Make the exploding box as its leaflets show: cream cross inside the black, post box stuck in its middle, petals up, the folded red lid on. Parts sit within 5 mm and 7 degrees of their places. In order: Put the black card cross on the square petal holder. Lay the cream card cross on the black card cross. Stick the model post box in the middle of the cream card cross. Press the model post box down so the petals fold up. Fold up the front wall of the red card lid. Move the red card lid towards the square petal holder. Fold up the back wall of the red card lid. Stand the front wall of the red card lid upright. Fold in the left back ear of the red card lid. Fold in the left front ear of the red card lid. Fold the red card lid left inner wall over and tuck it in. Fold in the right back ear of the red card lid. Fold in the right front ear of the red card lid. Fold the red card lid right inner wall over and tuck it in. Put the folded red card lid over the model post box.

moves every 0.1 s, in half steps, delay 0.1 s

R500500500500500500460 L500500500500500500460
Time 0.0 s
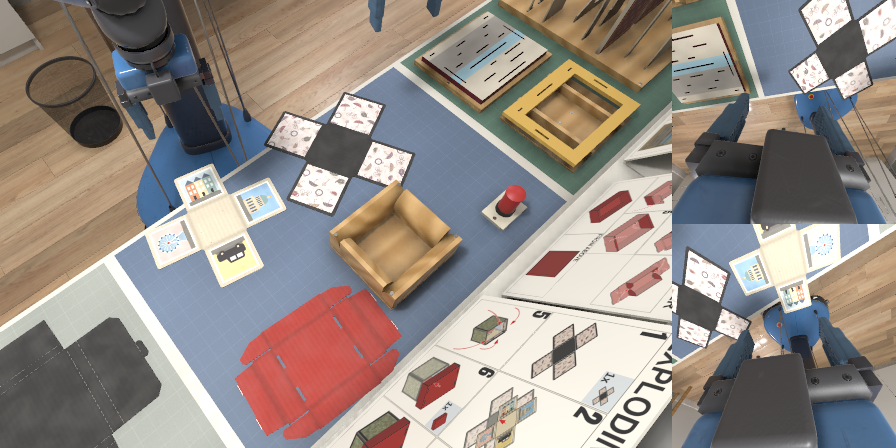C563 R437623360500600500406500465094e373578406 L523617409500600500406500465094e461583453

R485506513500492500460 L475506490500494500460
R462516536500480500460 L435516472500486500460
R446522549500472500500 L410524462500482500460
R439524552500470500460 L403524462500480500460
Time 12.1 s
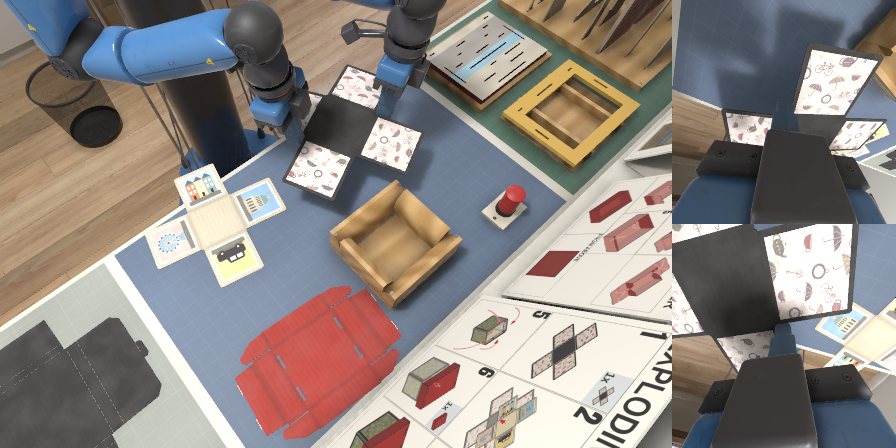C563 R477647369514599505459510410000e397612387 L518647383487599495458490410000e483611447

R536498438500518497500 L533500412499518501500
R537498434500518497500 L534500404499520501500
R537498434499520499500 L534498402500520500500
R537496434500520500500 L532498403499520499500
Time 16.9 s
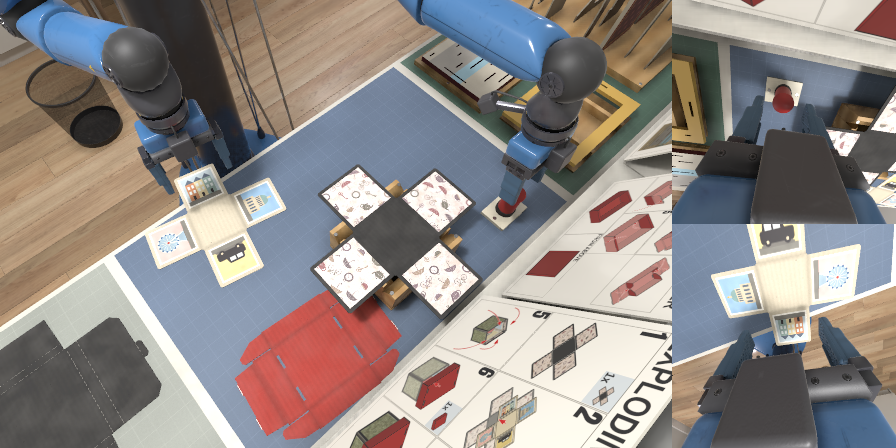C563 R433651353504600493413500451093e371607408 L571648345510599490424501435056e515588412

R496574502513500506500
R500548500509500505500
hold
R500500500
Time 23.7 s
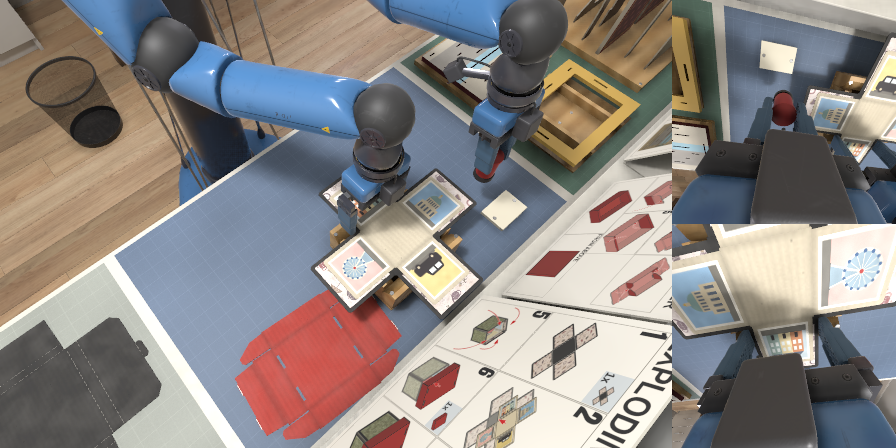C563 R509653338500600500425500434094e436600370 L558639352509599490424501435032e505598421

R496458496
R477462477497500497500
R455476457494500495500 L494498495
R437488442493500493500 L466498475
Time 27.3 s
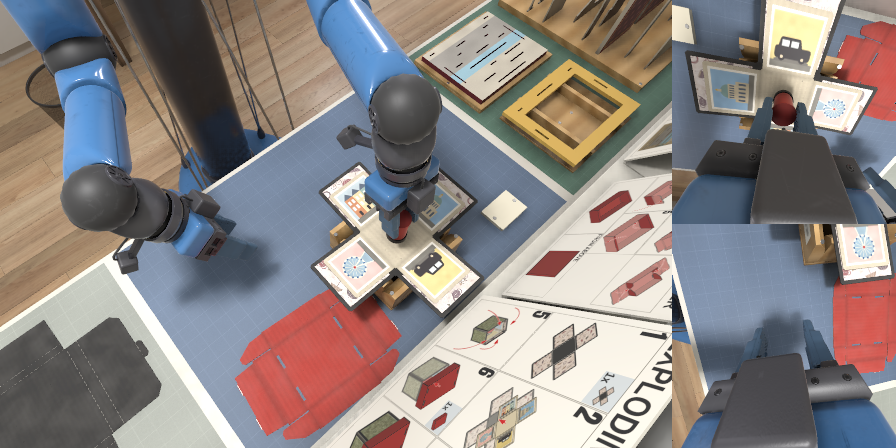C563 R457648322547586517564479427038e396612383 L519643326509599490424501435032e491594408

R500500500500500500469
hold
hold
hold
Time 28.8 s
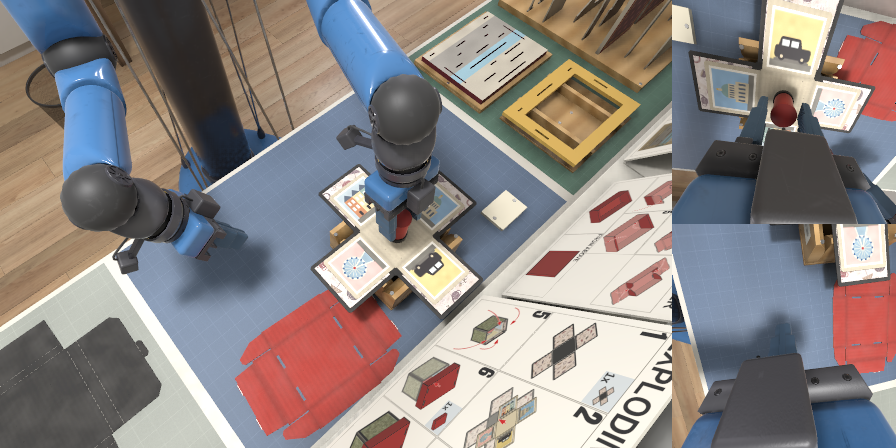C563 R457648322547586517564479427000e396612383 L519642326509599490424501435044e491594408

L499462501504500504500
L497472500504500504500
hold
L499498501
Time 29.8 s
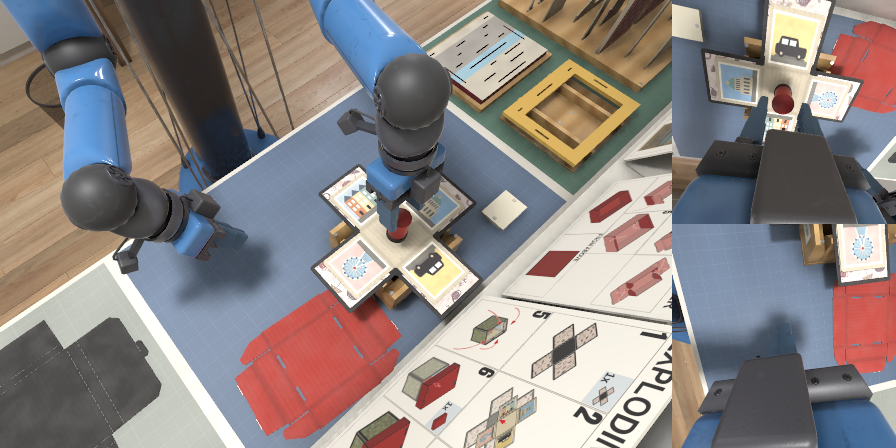C563 R457648322547586517564479427000e396612383 L519636326507599492424500435042e491593406

L500500500500500500460
L500500500500500500472
hold
hold
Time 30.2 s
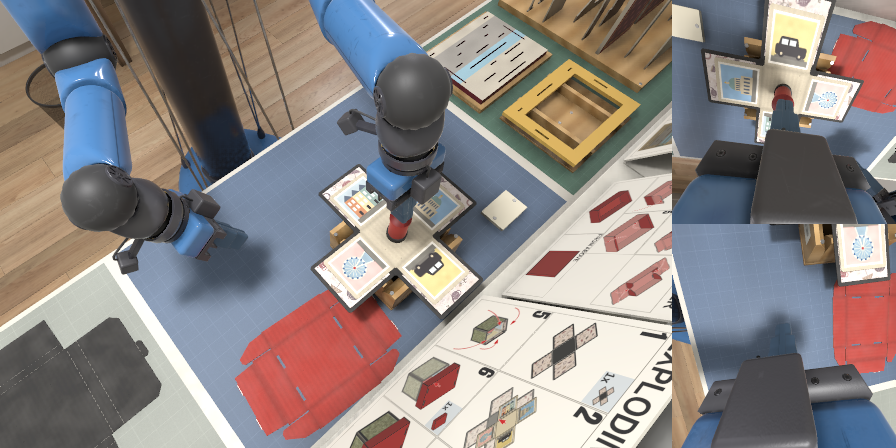C563 R457648322547586517564479427000e396612383 L519636326507599492424500435000e491593406

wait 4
L500504500
L500512500
L500520503
L501526501
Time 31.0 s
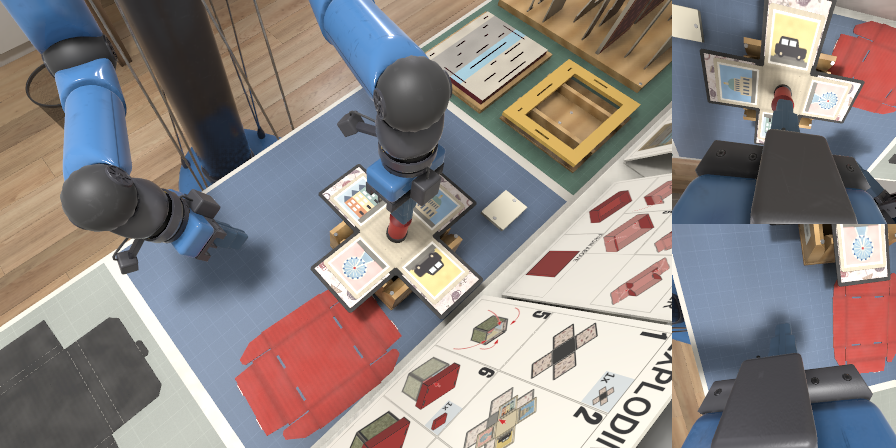C563 R457648322547586517564479427000e396612383 L519637326507599492424500435000e491593406

L500530500
L499532501
L500530500
L500530503
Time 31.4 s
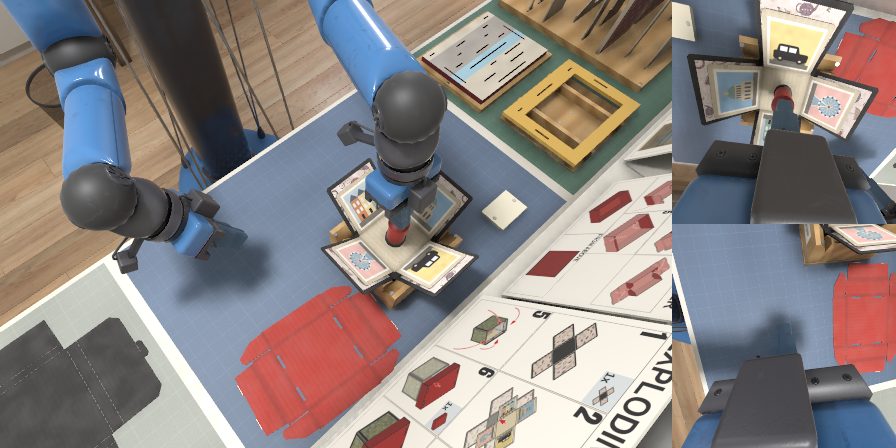C563 R457648322548586517564479427000e396612383 L519642326507599492424500435000e491593407

L501530501
L503532503
L503540503
L501544501
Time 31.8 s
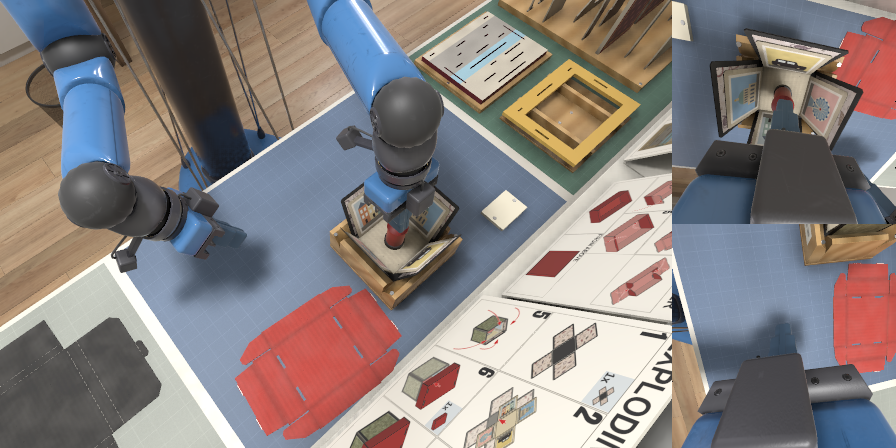C563 R456648322548586516564478427000e396612384 L519646327507599492424500435000e491594407

L503524497
L500514500
L499512501
hold
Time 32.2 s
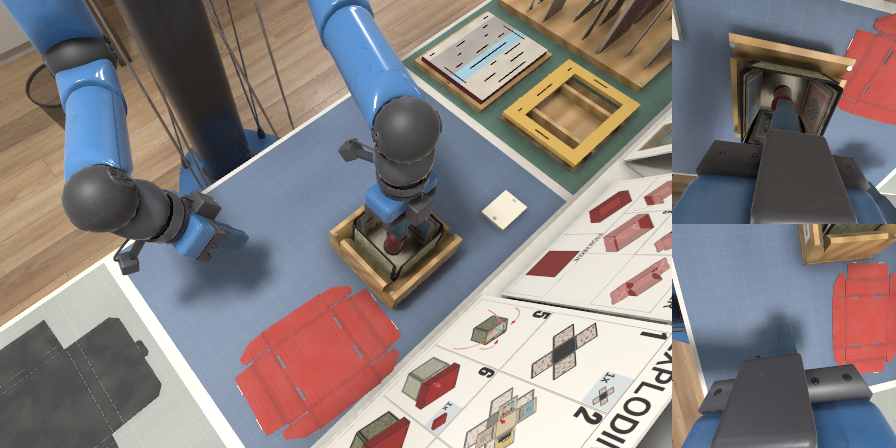C563 R457648322548586517564479427000e396612383 L519650326507599492424500435000e491593407

hold
hold
hold
hold
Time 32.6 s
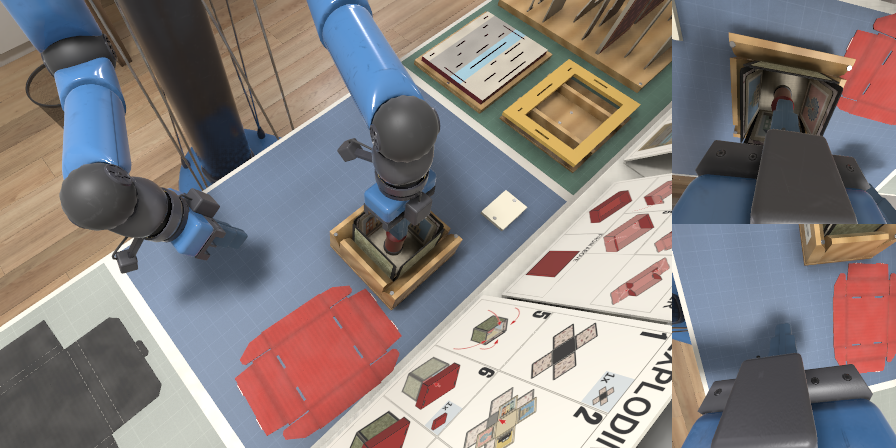C563 R457648322548586517564479427000e396612383 L519650326507599492424500435000e491593407

hold
L499486501
L499460501
L501440499
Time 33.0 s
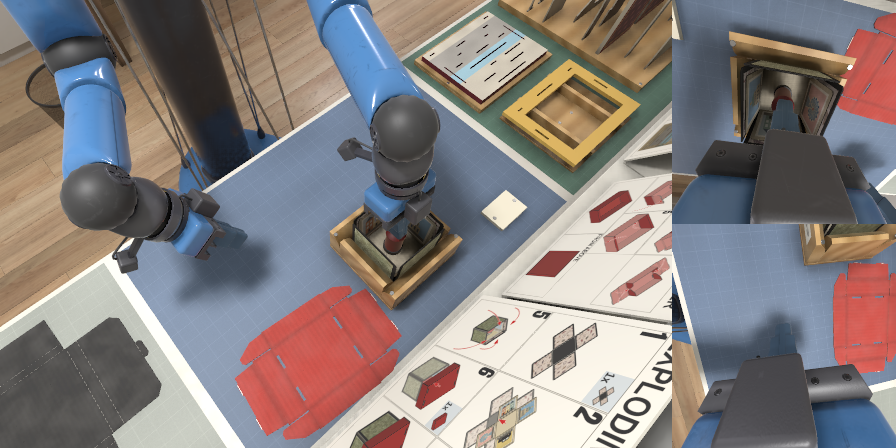C563 R457648322547586517564479427000e396612383 L519648326507599492424501435000e491594407

L499442504
L490462526494510498500
L483486546490520494500
L478502561487526494500
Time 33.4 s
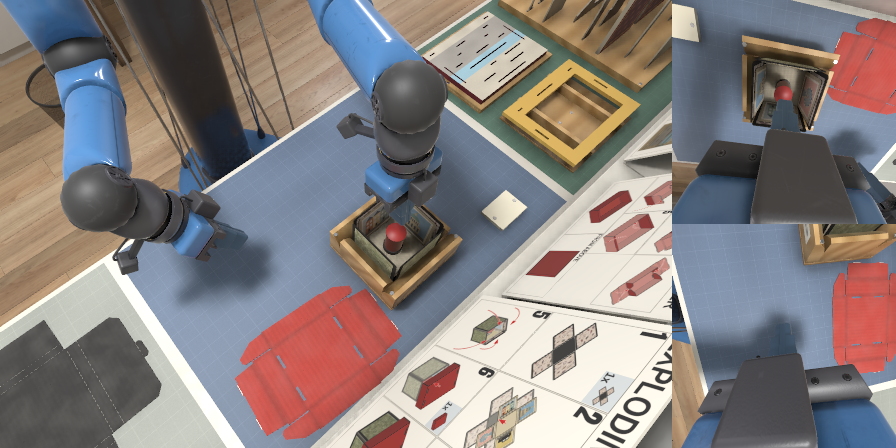C563 R457648322548586517564479427000e396612383 L518638330508599489421500439000e489598413

L476506564485530492500
L476510564485530492500
L476510564487530491500
L474508565487530491500
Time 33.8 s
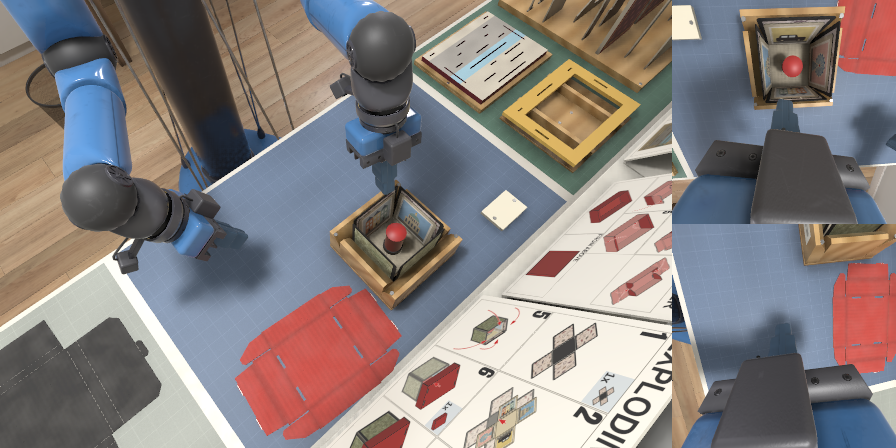C563 R457648322547586517564479427000e396612383 L513639344510596476409499458000e483608433

L475506561487526494500
L485504538493516496500
hold
hold
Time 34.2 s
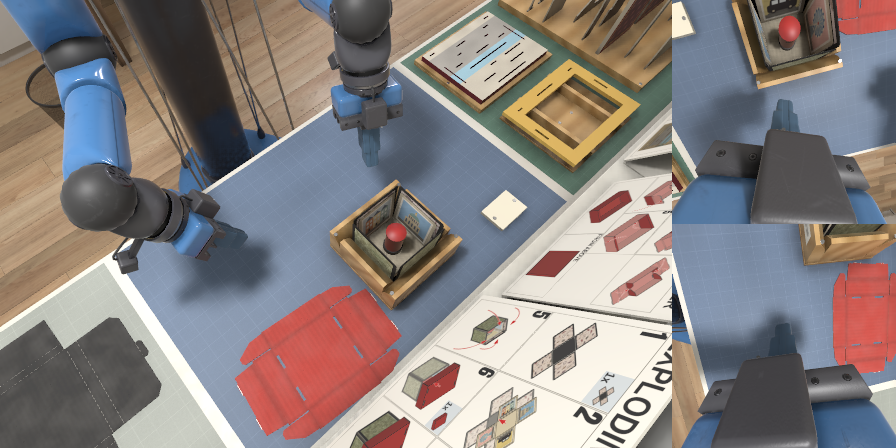C563 R457648322548586517564479427000e396612383 L509640354510594467404501473000e479611445

hold
hold
hold
B500497500
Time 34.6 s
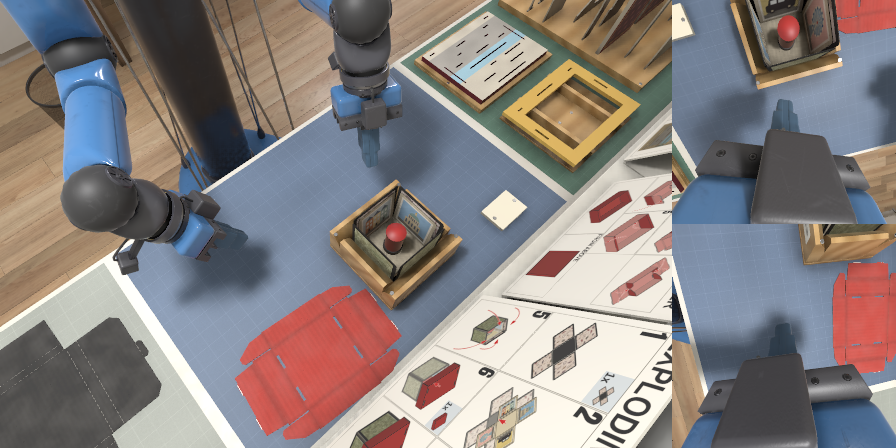C563 R457648322547586517564479427000e396612383 L509641353510594467404501473000e479611445

B500489500
B500478500
B500468501
B500459501
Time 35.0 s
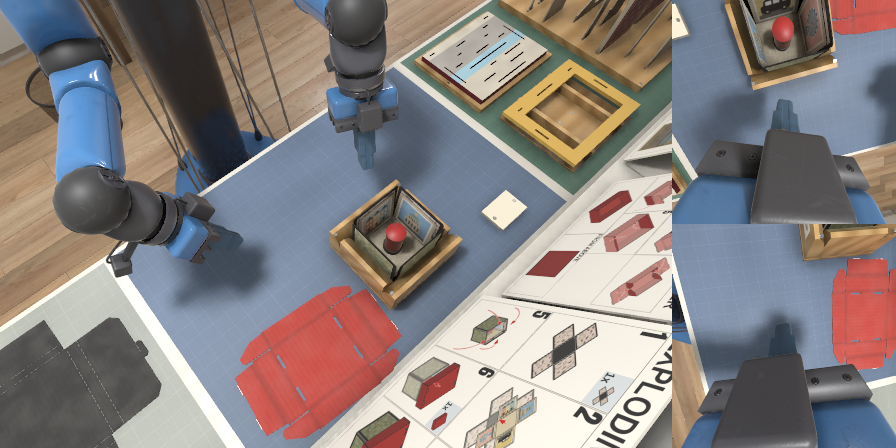C563 R453648318547587516565479427000e390612378 L505641350509594467404500473000e473611439

B500452500
B500449500
B500449501
B500452501
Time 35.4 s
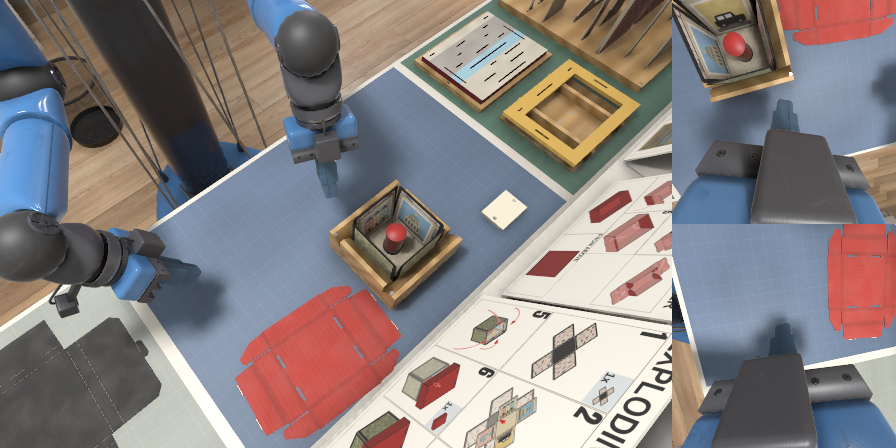C563 R436648303548586517565479427000e373612363 L488641335510594467404501472000e457611425

B500457501
B500464501
B500473500
B500485500
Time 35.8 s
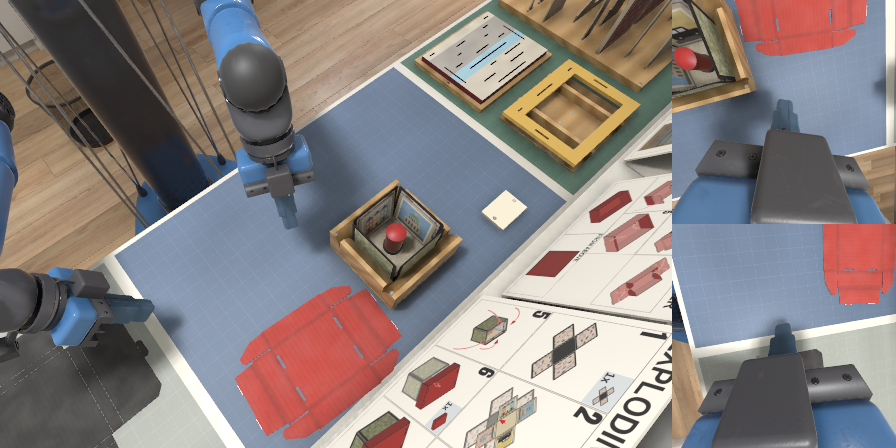C563 R423648291548586517565479427000e361612352 L474641323510594468404501472000e445611414

hold
R506498505
hold
hold
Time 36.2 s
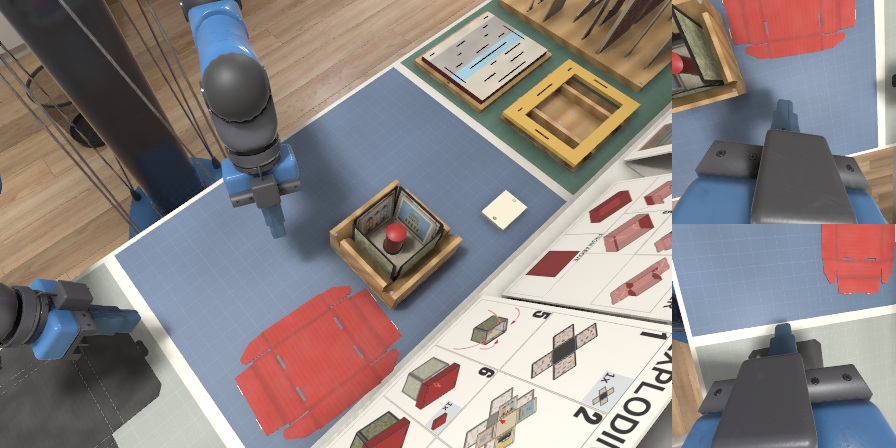C563 R422648290547586517565479427000e361612352 L473641322510594467404501472000e444611414

hold
hold
hold
hold
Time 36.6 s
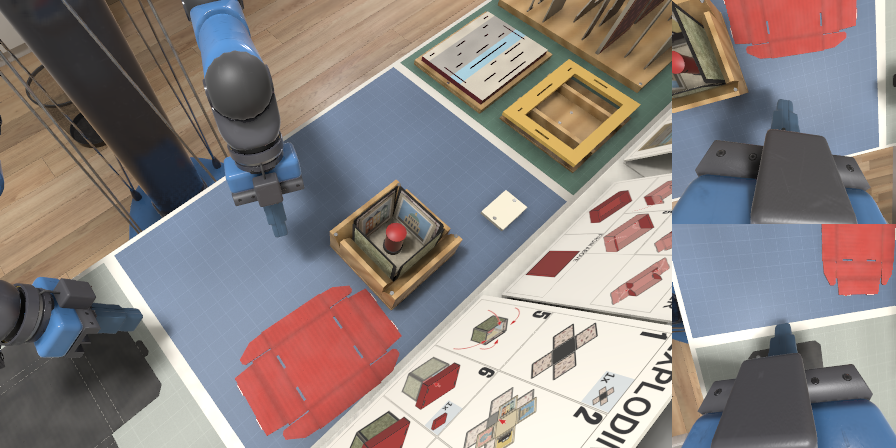C563 R421648290548586517565479427000e361612352 L473641322510594467404501472000e444611414

hold
R545500492501502501500 L504504496504514498500
R587504484501504501500 L505510486508528497500
R604506480501506501500 L506512481510534498500
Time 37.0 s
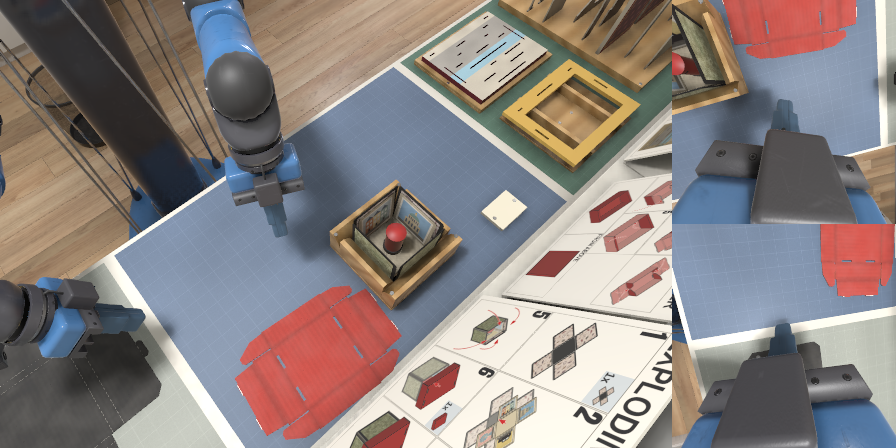C563 R428648289547587517564479426000e364611347 L474641322509595469402502479000e445610411

R602506479503506503500 L508512483510534498500
R604502480503506503500 L508510485508534497500
R605500481501506501500 L508510488510534495500
R602502481501506501500 L508510488510534495500
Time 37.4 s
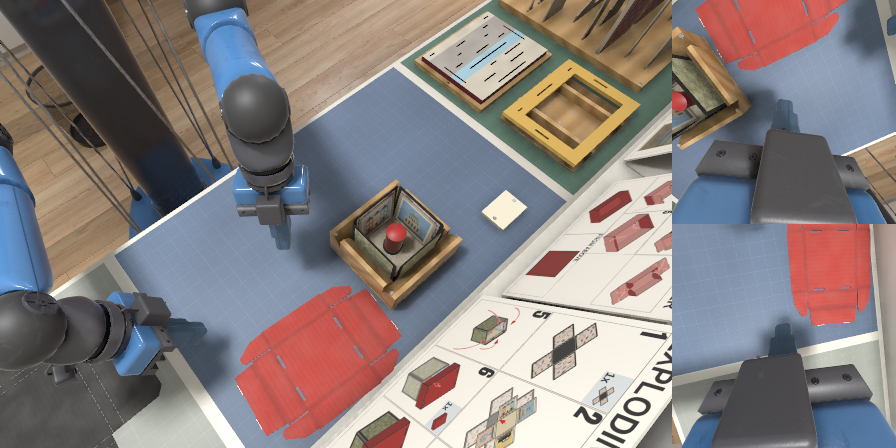C563 R451650285546587517561483423000e376608335 L475644318503597474400505506000e447609405

R602504481501506501500 L506510487508534497500
R604504480501506501500 L506512487510532498500
R601504480501506501500 L508510485510532498500
R584514484 L508510485508534497500
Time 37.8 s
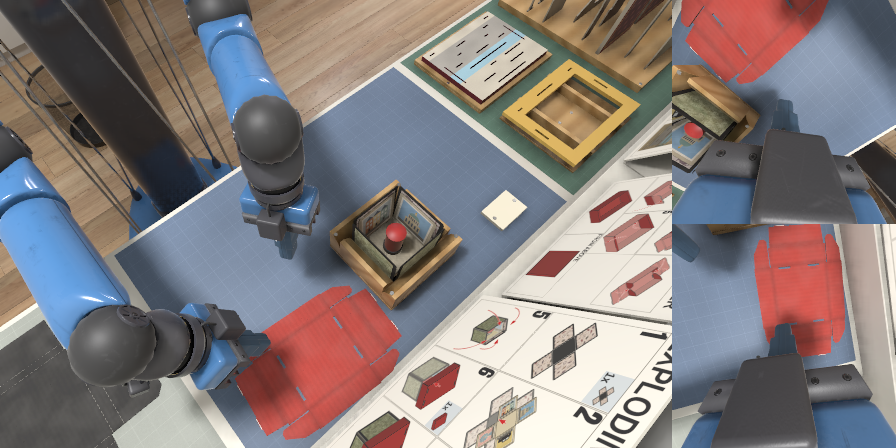C563 R474651281545588517558485420000e391600325 L477647315500598481405506531000e450606398

R562530488500504500500 L506510487510534495500
R534548492 L506510487510534495500
R511558497 L506510487508534497500
R500540500 L506510487508532497500
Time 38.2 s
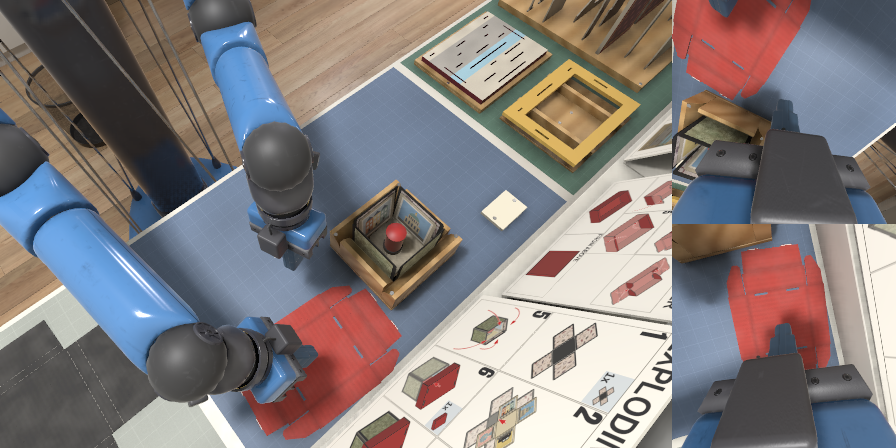C563 R485659278545588516557486419000e399594320 L479649312498599488417505555000e452603392

R497514500500500500500 L506510487511532497500
L506512490511534497500
L508514491508532497500
L508522491505526497500
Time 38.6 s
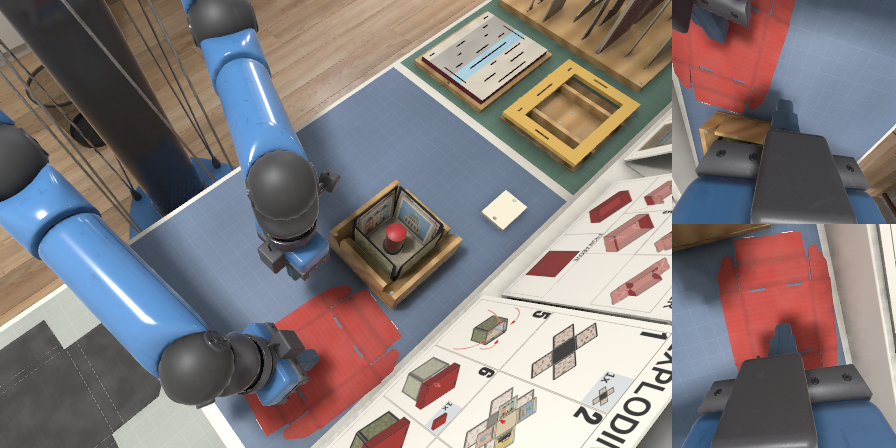C563 R485662278545588516557486419000e400594320 L480652309499600497434502575000e454600386

L506532490505520497500
L505548491
L501558496500502500500
L500538500
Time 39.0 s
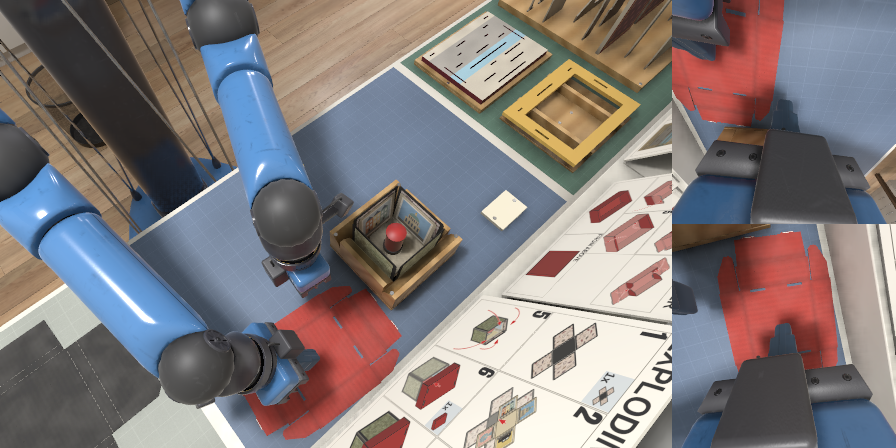C563 R485662278545588516557486419000e400594320 L481661307500600500443500582000e455598382

L500512500
hold
hold
L499498501
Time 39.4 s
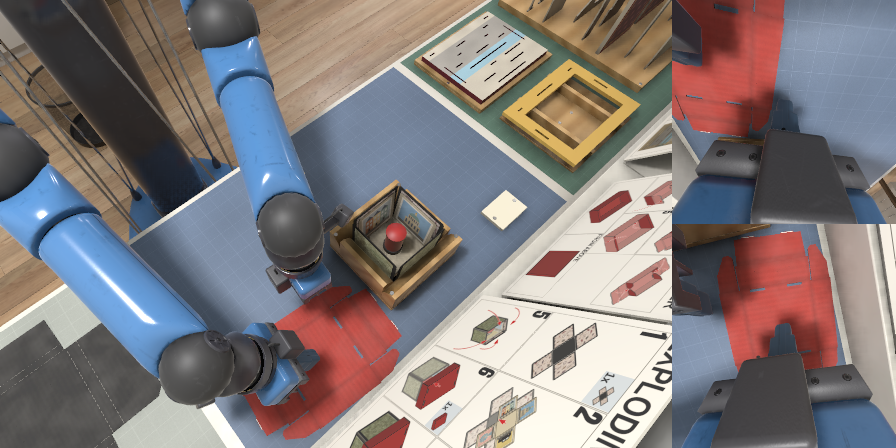C563 R485662278545588516557486419000e400594320 L481664307500600500443500582000e455598382

hold
R500506500 L499502499
R497520497 L497508497
R498528496501500499500 L496516499
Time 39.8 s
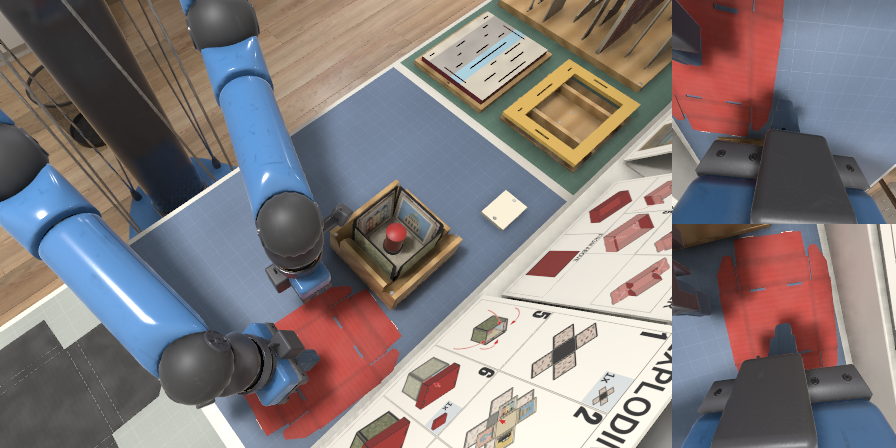C563 R485664278545588516557486419000e400593320 L481665307500600500443500582000e455598382

R500530497 L496522499
R497524500 L501518496
R492524506 L508510491
R492524509 L513504485
